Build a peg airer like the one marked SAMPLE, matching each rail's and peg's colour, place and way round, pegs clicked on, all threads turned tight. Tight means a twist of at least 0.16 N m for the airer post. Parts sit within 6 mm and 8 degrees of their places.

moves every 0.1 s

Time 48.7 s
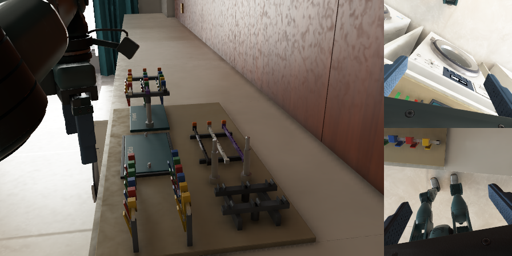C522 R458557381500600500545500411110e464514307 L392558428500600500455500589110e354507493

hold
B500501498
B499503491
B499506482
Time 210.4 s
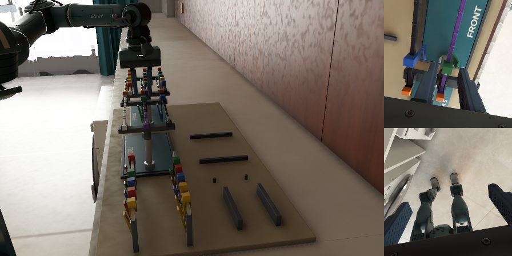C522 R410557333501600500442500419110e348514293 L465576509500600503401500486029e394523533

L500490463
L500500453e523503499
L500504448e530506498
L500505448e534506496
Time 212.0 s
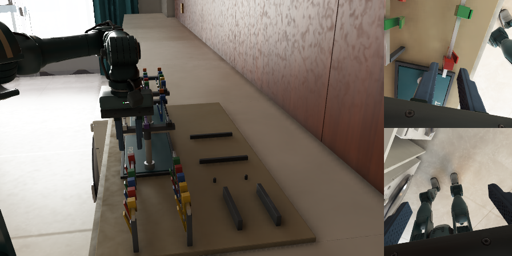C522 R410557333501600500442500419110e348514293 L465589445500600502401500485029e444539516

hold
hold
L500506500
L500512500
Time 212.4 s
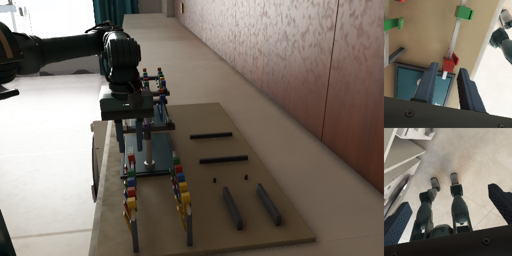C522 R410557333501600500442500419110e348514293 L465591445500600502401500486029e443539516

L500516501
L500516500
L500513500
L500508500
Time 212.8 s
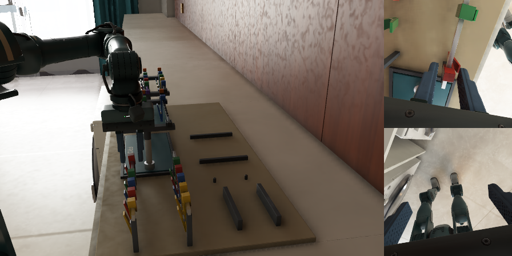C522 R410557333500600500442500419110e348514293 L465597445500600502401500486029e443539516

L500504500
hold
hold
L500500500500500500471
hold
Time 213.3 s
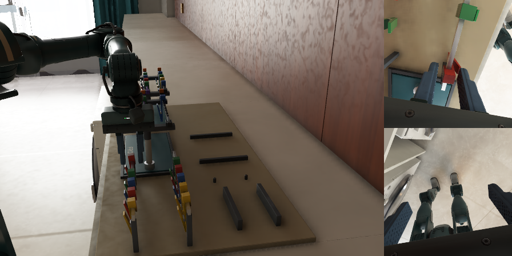C522 R410557333500600500442500419110e348514293 L465598445500600502401500486027e443539516

hold
hold
hold
hold
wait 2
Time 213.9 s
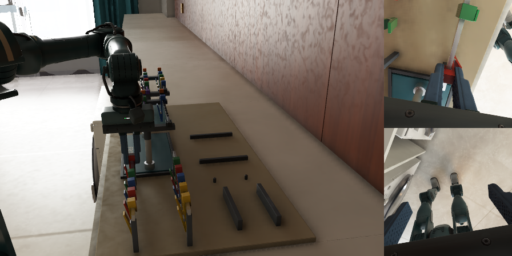C522 R410557333500600500442500419110e348514293 L465598445500600502401500486014e443539516

L500488500
L500474500
L499460500499500500500
L498452502498500500500
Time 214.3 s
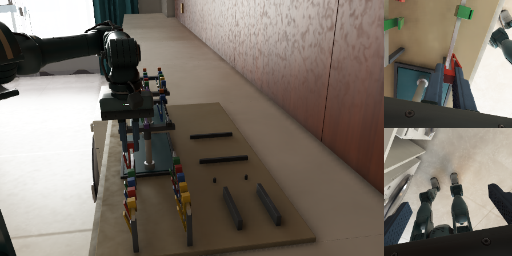C522 R410557333500600500442500419110e348514293 L465588445500600501401500486014e443538516

L497450511497500500500
L495452520496500500500
L493459530495500499500
L491467538495500499500e456486526
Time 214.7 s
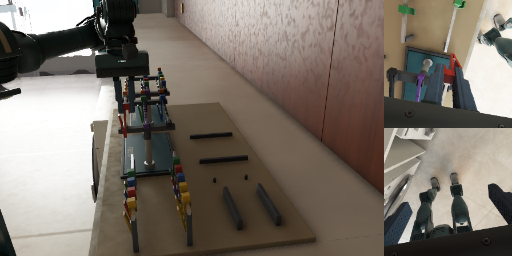C522 R410557333500600500442500419110e348514293 L463567453501600495401500485014e434533522

L489478544495501500500e445488527
L489488548495501500500e438491524
L489495551496500499500e435495519
L488498551497500499500e440499512
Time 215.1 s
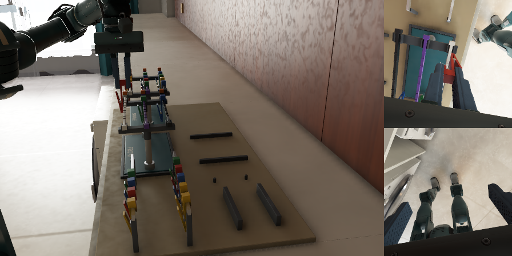C522 R410557333500600500442500419110e348514293 L458561473502599488401500486014e409529532

L488498552e444492505
L489498552e451491501
L489499551e461499499
L489503548
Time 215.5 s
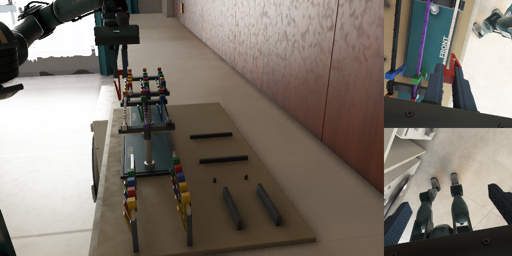C522 R410557333501600500442500419110e347514293 L453560496502599486401500486014e387528534

L492515538506500501500
L495527527510500502500
L498535515511500502500
L499536506509500501500
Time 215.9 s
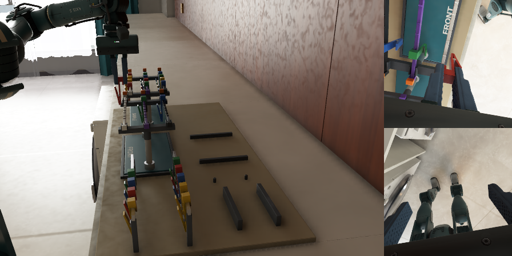C522 R410557333500600500442500419110e348514293 L450570508499600497401499486014e380528533

L500528502505500500500
L500518501502500500500e501504500
L500508500
hold
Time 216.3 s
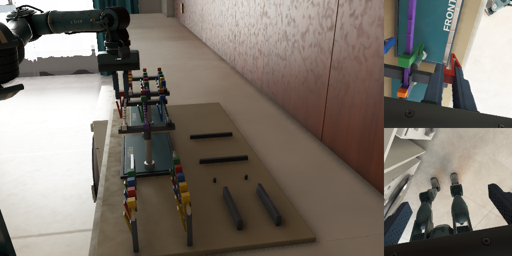C522 R410557333500600500442500419110e348514293 L450579509499600502401499486014e380529533

hold
hold
L503501500
L506503501501500499500
L505506501
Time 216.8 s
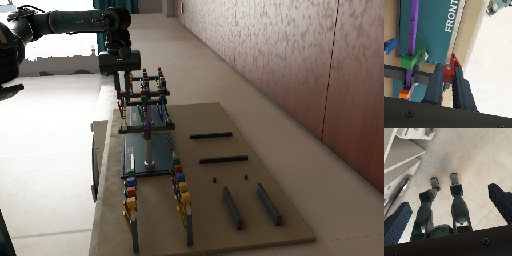C522 R410557333501600500442500419110e348514293 L451579509499600502401500486014e381529533

L501509500
L500511499
L500511500
L500511500
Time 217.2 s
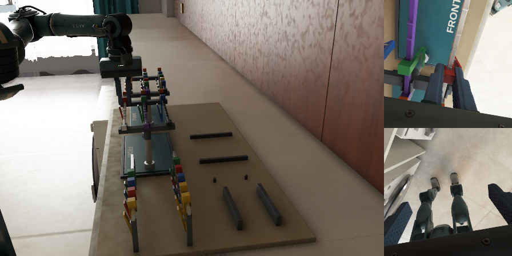C522 R410557333501600500442500419110e348514293 L452583509500600503401500487014e381529533

L501511500
L501511500
hold
L501507500
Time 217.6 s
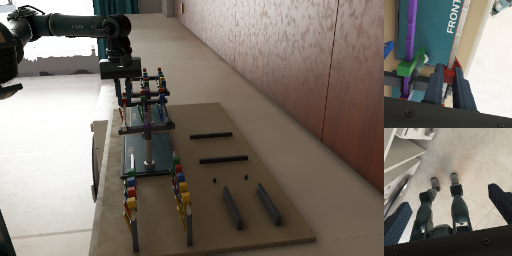C522 R409557333501600500442501419110e348514293 L452584509501600503401501486014e381529533

L500503500
L500500500
L500498500500500501500
hold
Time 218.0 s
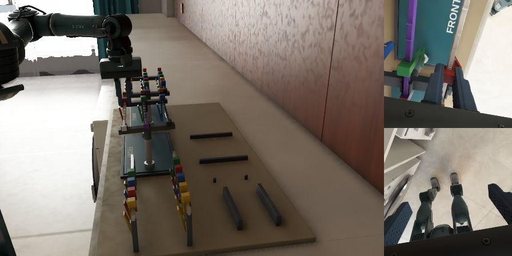C522 R410557333500600500442500419110e348514293 L452583509500600503401500486014e381529533

hold
hold
L500499500500500500515
hold
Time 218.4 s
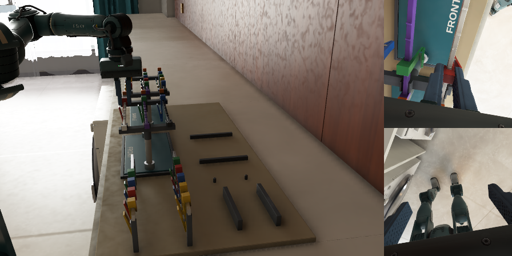C522 R410557333501600500442500419110e348514293 L452583509500600503401500486019e381529533

L500500500
hold
hold
hold
L500489499e503502500
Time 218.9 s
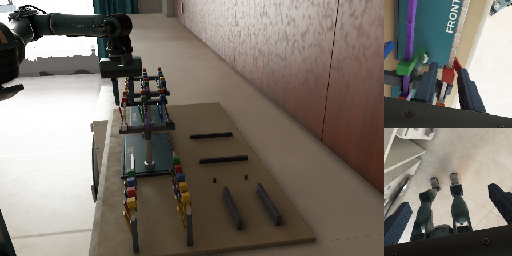C522 R410557333500600500442500419110e348514293 L452583509500600503401500486029e381529533

L502479495
L508478485
L514483474
L521492464
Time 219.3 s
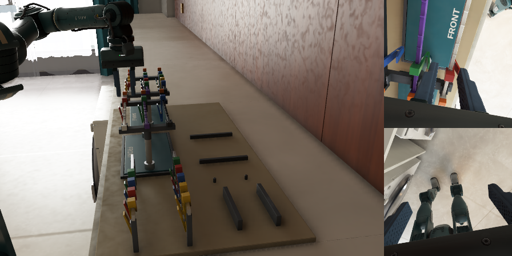C522 R410557333501600500442500419110e348514293 L455575503500600503401500486029e388528534

L525500457e548500500
L526503454e554504496
L526504454499500500500e555508492
L526504454
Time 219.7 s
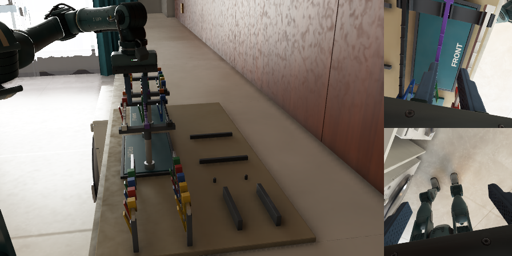C522 R410557333501600500442500419110e348514293 L466575483500600503401500486029e411529532

L526504454
L525504454
L526504454
L526505455
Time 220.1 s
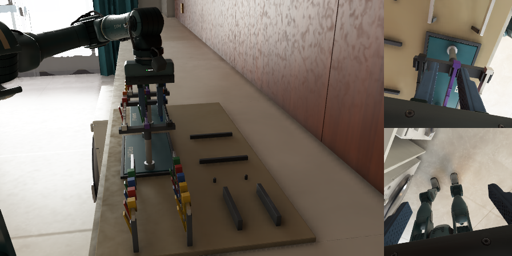C522 R410557333501600500442500419110e348514293 L477577463500600502401500486029e434534522

L525506455
L525507456
L523510459
L517517470
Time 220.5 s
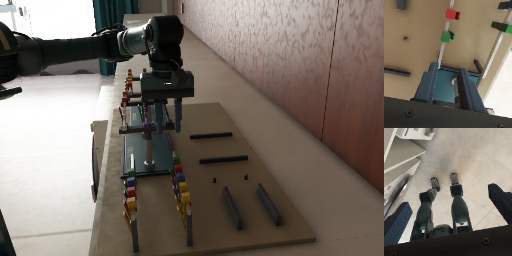C522 R410557333501600500442500419110e348514293 L488581444500600502401500486029e452542507

L511523481
L506521491
L502515497
L500508500
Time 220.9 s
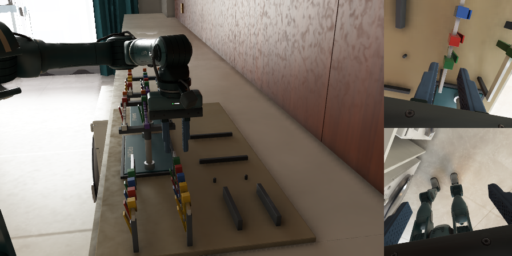C522 R410557333501600500442500419110e348514293 L491589439500600502401500486029e455545503

hold
hold
hold
L500509501500499500500
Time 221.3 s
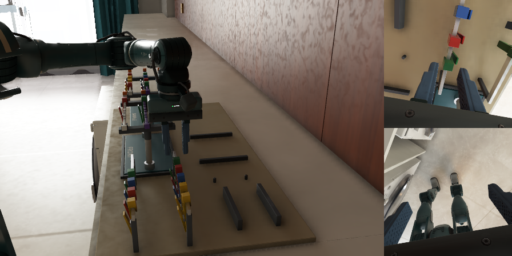C522 R410557333501600500442500419110e348514293 L491590439500600502401501486029e455545503

L500518500
L501520500500499501500
L501515500
L500508500
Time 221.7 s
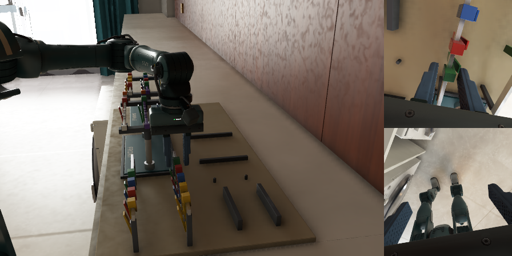C522 R410557333500600500442500419110e348514293 L491598439499600502401500485029e454546503

hold
hold
L500500500500500499471
hold
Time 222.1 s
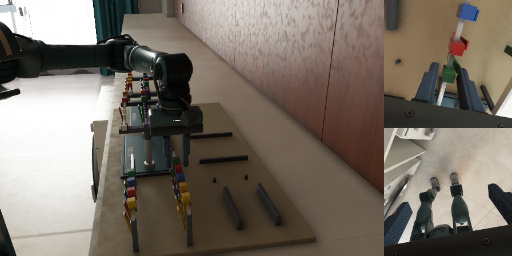C522 R410557333500600500442500419110e348514293 L491598439500600502401500485022e454546503

hold
hold
hold
hold
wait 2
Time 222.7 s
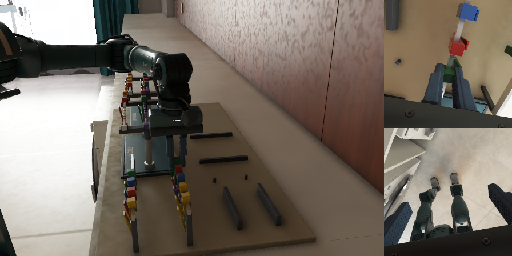C522 R410557333500600500442500419110e348514293 L491598439500600502401500485014e454546504

L500488500
L500475500
L499462500499500500500e502489499
L499453502498500500500
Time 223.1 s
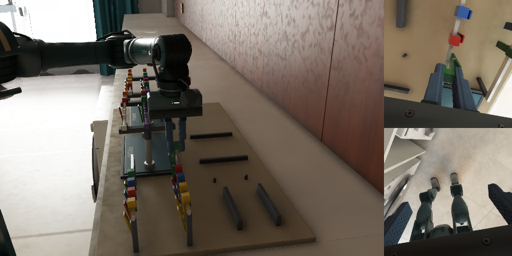C522 R410557333500600500442500419110e348514293 L491586439500600501401501485014e455544503

L498452511497500500500
L495458521496500500500
L493467533495501500500
L492473541495501500500
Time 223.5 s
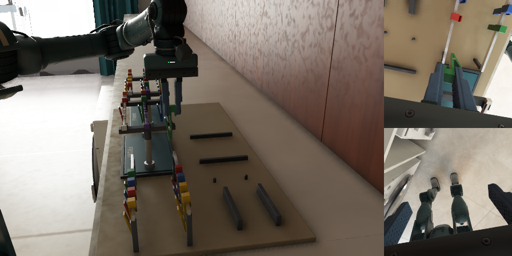C522 R410557333500600500442500419110e348514293 L489569450501600495401500485014e450539510

L491478545495500499500
L491481546495500499500
L491487548496500500500
L491492550497500500500
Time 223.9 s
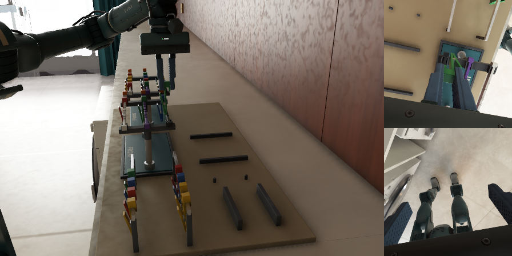C522 R410557333500600500442500419110e347514293 L485561471501599488401500485014e434534523

L490496551498500500500e462496520
L490497551e464496516
L491499549e467491512
L492503546502500500500e468484509
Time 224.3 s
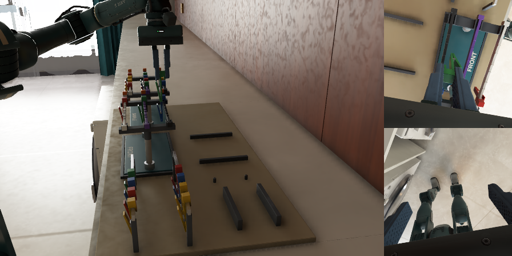C522 R410557333500600500442500419110e347514293 L481560492501599486401499485014e418531530

L494516535506500501500e475482505
L496528524510500501500e485487502
L498536513511500502500
L500536506508500501500
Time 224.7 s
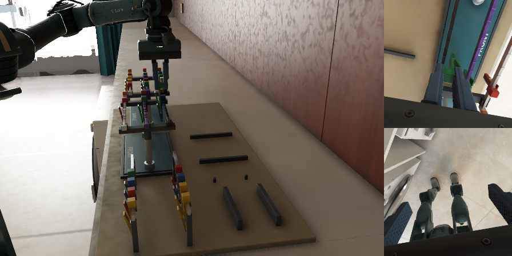C522 R410557333500600500442500419110e348514293 L479573502499600499401499486014e411525531

L500528502505500500500
L500516500502500500500
L500507499
hold
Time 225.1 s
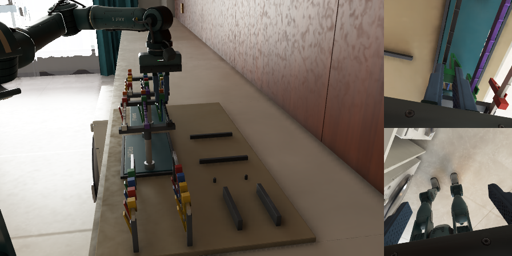C522 R410557333501600500442500419110e348514293 L479579502499600502401499486014e411525531

hold
L500500500
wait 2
L503500501
L505501502500500501500
L504505501
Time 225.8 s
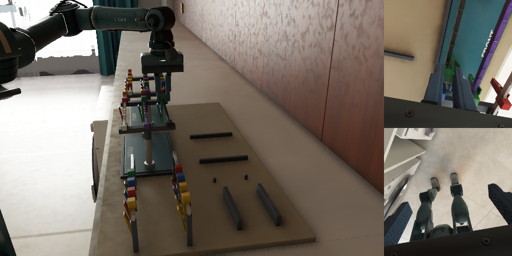C522 R410557333501600500442500419110e348514293 L480579502498600502401498486014e412525531

L502509500
L500511500
L500511500
L500511500
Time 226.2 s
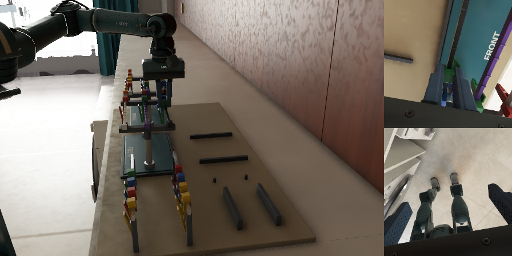C522 R410557333501600500442500419110e348514293 L481583502498600502401498486014e413525531

L500511500
hold
L500510500500500501500
L499507500
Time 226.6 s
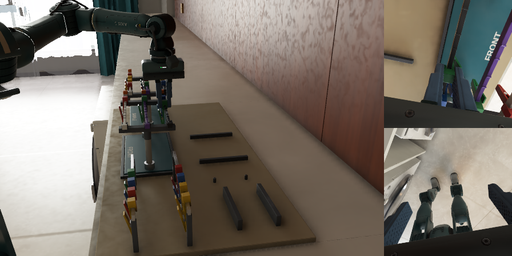C522 R410557333501600500442501419110e348514293 L481584502499600502401499486014e412525531

L499503500500500500500
L499500500
L499498500
L499498500
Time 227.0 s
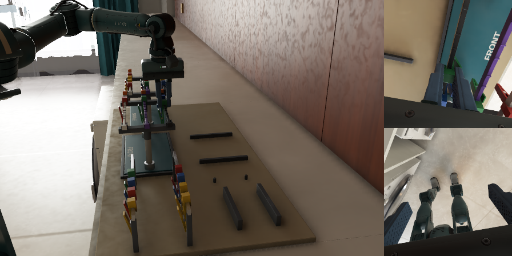C522 R410557333500600500442500419110e348514293 L480583502499600502401499486014e412525531

hold
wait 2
L500500500500500500515
hold
hold
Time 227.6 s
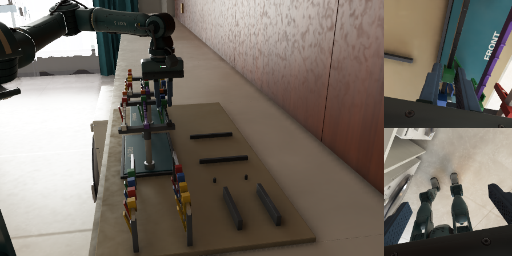C522 R410557333501600500442500419110e348514293 L480583502499600502401499486025e412525531

hold
hold
hold
L499487499
L499476496
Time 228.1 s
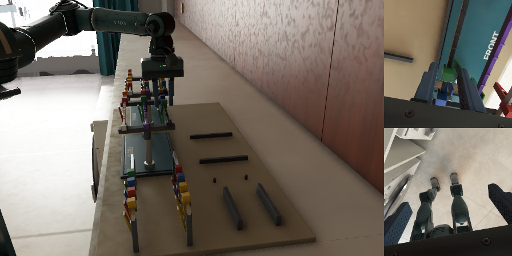C522 R410557333500600500442500419110e348514293 L480581502499600502401499486029e412525531

L498475485e506503499
L496482472e511506498
L494492458
L493501448
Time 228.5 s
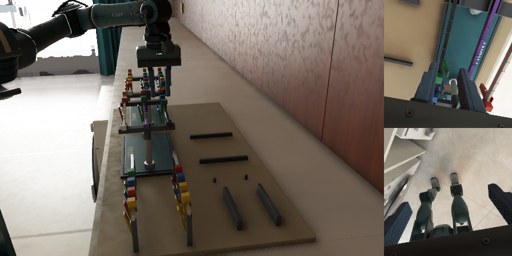C522 R410557333500600500442500419110e348514293 L479573494500600502401500486029e416526530

L493505444
L493506444
L492506444
L492505444
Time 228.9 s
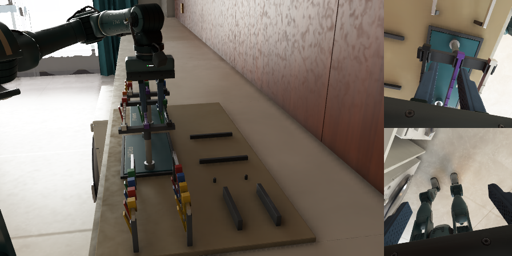C522 R410557333500600500442500419110e348514293 L475576466500600502401500486029e430531524

L493506444
L493506444
L493506444e543522460
L493505444
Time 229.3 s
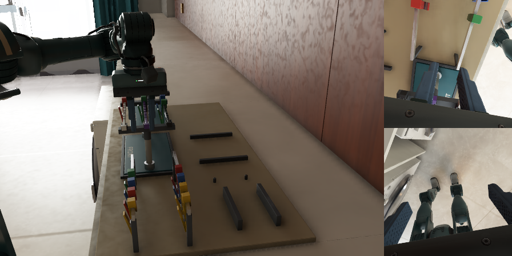C522 R410557333500600500442500419110e348514293 L472578442500600502401500486029e449541510

L493506445
L492509448e529515453
L494516459e519507465
L497522472e510505479
